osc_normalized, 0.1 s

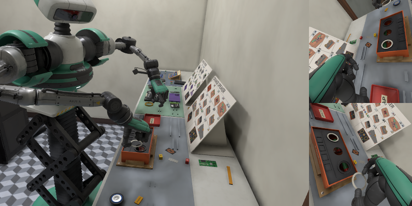R 448 -146 915, 0 0 -100, 60 80 0, 25, tips 16 20 106, 16 74 108, 6 45 65, -10 41 58, -22 41 52. L 406 213 930, 0 0 -100, -76 64 0, 30, tips 16 -16 107, 16 -78 108, 7 -43 74, -10 -40 66, -22 -39 60. Base. Camera 703 -752 1347, -28 88 -37, 94 33 5

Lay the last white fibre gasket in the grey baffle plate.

[-0.012, 0.101, -0.048, -0.005, 0.001, 0.053, 0.80, 0.000, 0.000, 0.000, 0.000, 0.000, 0.000, 0.000, 0.000, 0.000, 0.000, 0.000, 0.000, 0.000, 0.000, 0.000, 0.000, 0.000, 0.000, 0.000, 0.000, 0.000, 0.37, 0.000, 0.000, 0.000, 0.000, 0.000, 0.000, 0.000, 0.000, 0.000, 0.000, 0.000, 0.000, 0.000, 0.000, 0.000, 0.000, 0.000, 0.000]
